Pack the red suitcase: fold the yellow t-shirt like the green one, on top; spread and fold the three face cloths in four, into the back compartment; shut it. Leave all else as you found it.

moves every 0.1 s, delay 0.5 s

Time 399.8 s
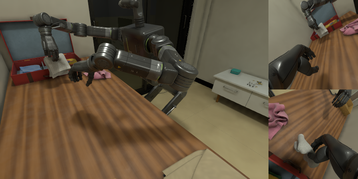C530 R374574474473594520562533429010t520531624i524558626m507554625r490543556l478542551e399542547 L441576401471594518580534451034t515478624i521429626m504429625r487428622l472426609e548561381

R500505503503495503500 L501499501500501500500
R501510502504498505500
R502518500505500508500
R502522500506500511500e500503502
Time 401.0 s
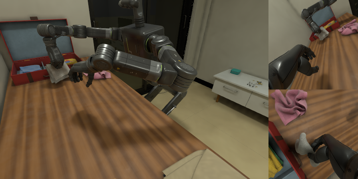C530 R374587476449580531569560460009t520531624i524557625m507553625r490543556l478542551e399544541 L442577400472594519578534448034t515478624i521429626m504429625r487428622l472426609e547561381

R520512490502500504500t497514496
R519512490502500504500
R519512490i499493498
R520511490501500502500e504502487
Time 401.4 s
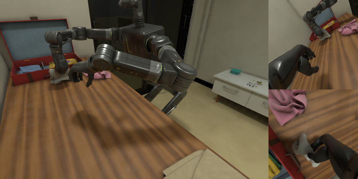C530 R379594473441573535563568463009t519530625i524556626m506553625r490543556l478542551e400546539 L442577400472594519578534448034t515478624i521429626m504429625r487428622l472426609e547561381

R520510490501500502500 Le501498500
R521509490501500503500t497515496m500494498
R521508490
R521508490
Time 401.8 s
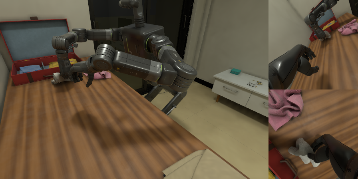C530 R387599468437569537559573465009t519530625i524556626m506552625r490543556l478542551e401549533 L442577400472594519578534448034t515478624i521429626m504429625r487428622l472426609e547561381

R516504491t497516495i499493497
R511502494m500494497
R506500498
Ri498493498
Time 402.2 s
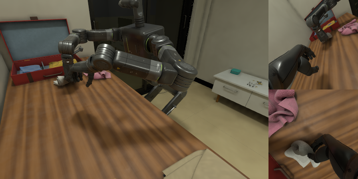C530 R394604464435566538557575466009t519529625i524555626m506552625r490543556l478542551e403549528 L442576400472594519578534448034t515478624i521429626m504429625r487428622l472426609e547561381

hold
hold
hold
R503499500502500502500
